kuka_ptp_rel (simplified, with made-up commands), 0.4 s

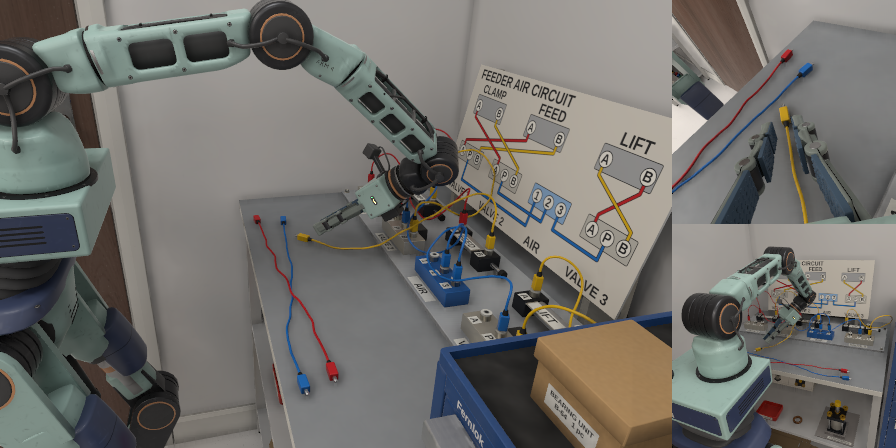R joints 2 75 3 58 28 91 30, 499 135 54, -60 52 -61, 66 75 0, 22. Torso joints 402. Base. Camera 272 -794 504, 23 87 -43, 97 -25 2

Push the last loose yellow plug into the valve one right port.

PTP_REL {A1 -1.56, A2 -1.11, A3 1.12, A4 9.17, A5 1.59, A6 -8.31, A7 -1.68}
GRIP(20.5)
